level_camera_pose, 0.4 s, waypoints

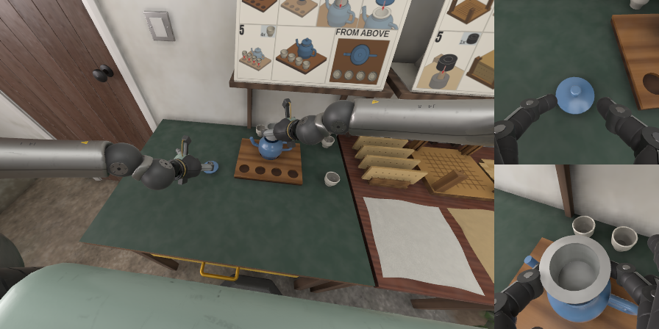R 103 455 534, -28 62 74, 94 0 35, 48, tips 0 -35 145, 23 78 145, 0 30 146, -23 79 145. L -166 513 420, 22 67 71, 96 0 -29, 40, tips 0 30 145, 23 -100 131, 0 -28 147, -23 -102 129. Base. Camera 1384, 0 78 62, 100 0 0
R526614383472562574594500535048t500500500i500500500m500500500r500500500 L458628355522567571596500471040t500500500i500500500m500500500r500500500 B500500500

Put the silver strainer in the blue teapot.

R526615384472562573593500536033t500509499i500501500m500486497 Li500497497
